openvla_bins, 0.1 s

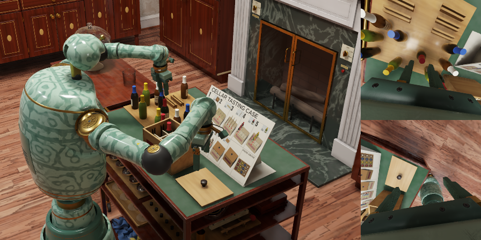R 78 139 1776, -1 86 52, -34 48 -81, 110. L -83 -142 2393, 9 82 57, 64 40 -66, 36. Base. Camera 2072, 0 -86 -51

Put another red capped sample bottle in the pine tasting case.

128 128 128 128 128 128 255 129 129 129 128 128 128 84 128 128 128
